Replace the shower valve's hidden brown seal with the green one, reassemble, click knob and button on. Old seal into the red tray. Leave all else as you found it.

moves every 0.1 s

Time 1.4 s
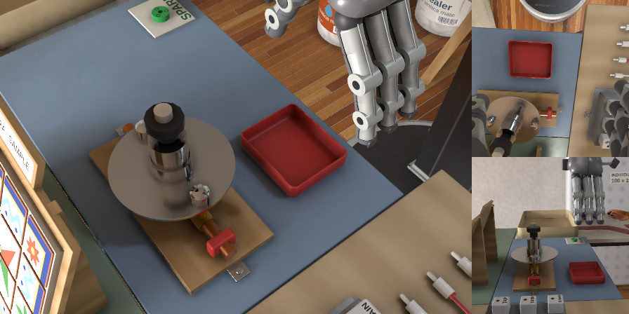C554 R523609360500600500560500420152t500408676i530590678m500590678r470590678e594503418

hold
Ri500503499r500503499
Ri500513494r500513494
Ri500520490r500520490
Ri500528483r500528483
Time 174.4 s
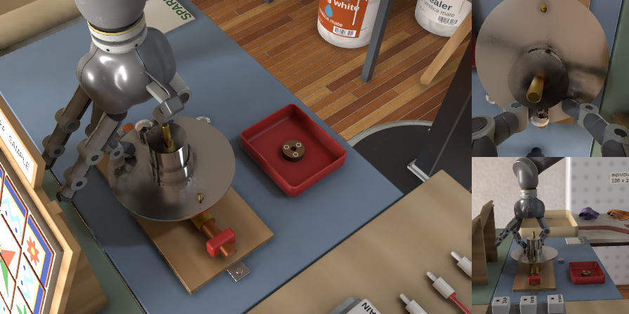C554 R466646366500600500420500440028t500474675i530624657m500525678r470624657e550536399

R504499504t500501500
Rt500497501
Rt500495501
Rt500496501r500501499
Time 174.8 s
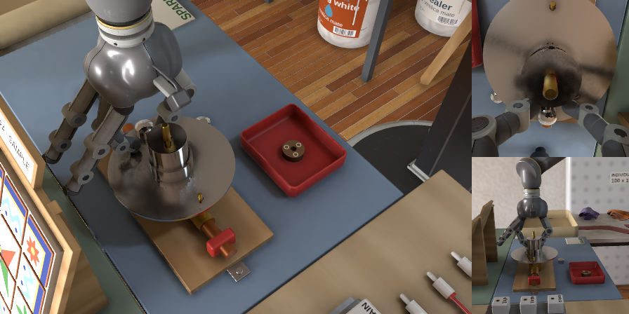C554 R467646368500600500420500440027t500475675i530624657m500525678r470624657e551535400

hold
R505500504
R516500512
R514499515
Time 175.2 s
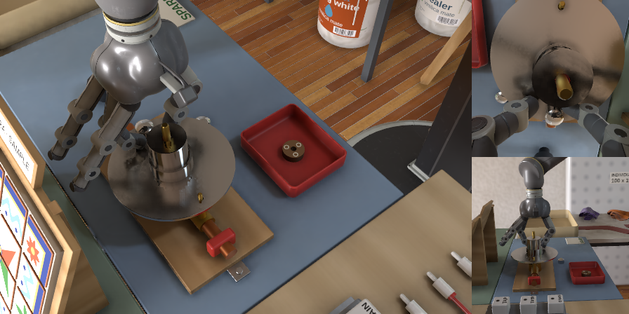C554 R470646370500600500420500440030t500473675i530624657m500526678r470625657e553532401

R500499510
R489501510
R487501513m500493498
R491500517m500491498
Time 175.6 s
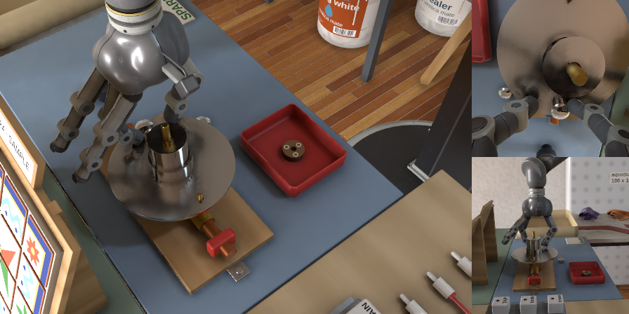C554 R468646373500600499420499440038t500473676i530624657m500534679r470625657e552532403

R497500519m500488497
R490501508m500485497
R473501487m500483496
R473501477m500488497
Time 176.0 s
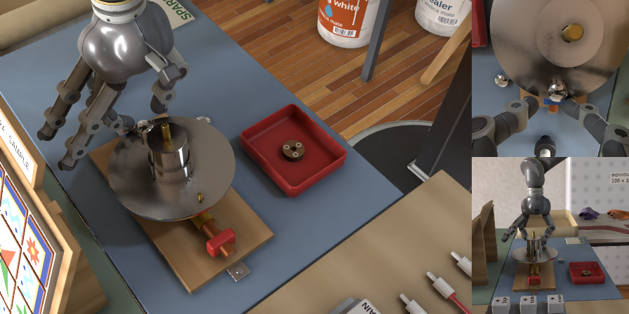C554 R462645375500600500420499441027t500472676i530624657m500522677r470625657e548537403

R493502484m500500501
R509499489m500505502
R513500485t500505500m500506502
R511501480t500505499
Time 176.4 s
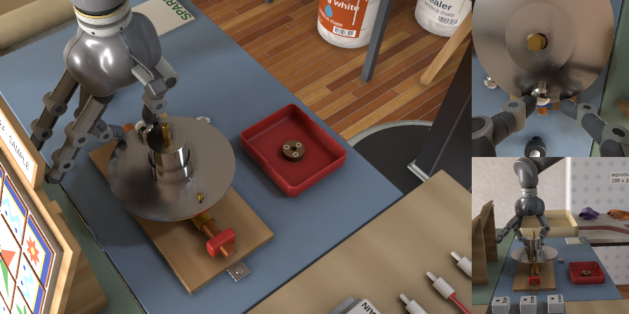C554 R461646371500600501420500440033t500467677i530624657m500523678r470625657e547539401

R507500477t500507499m500502500
R512500488t500511498
R526500511t500513497e520475504
R526500524t500510497
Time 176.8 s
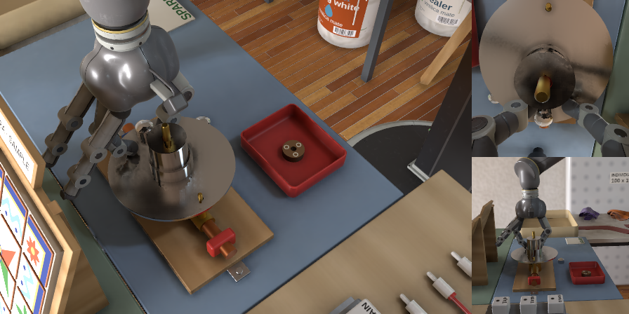C554 R468646368500600500420500440028t500474676i530624657m500525678r470625656e552534399

R507499517t500504499
R490501510t500498500
R487501513t500496501m500494498
R489500520t500495501m500496499
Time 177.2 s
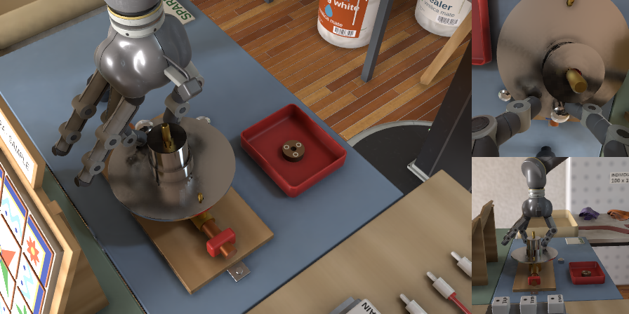C554 R469646372500600499421499439033t500475675i530624657m500532679r470625656e553532401

R493500524m500491498
R488501511m500486498
R474500486m500484497
R474501474m500493499
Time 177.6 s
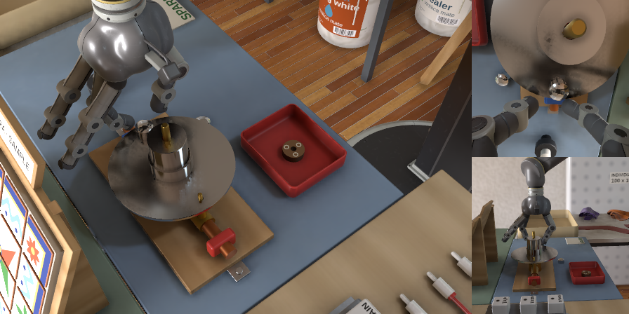C554 R462645375500600500420499440027t500472676i530624657m500523678r470625656e548537402

R493502482m500501500
R509499489m500504501
R513500486t500505500m500504501
R510500481t500506499
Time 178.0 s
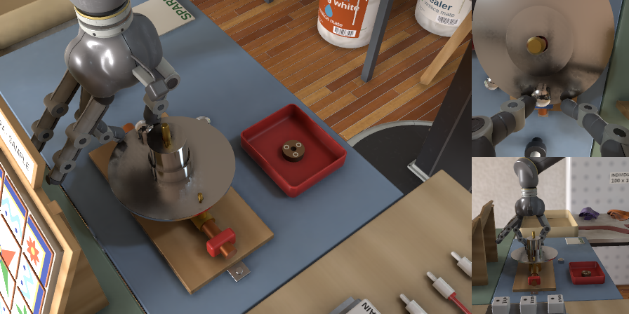C554 R461646371500600501420500440034t500467677i530624657m500524678r470625656e548539400

R506500478t500508498
R512500489t500512498
R526500511t500513497
R526500524t500510498
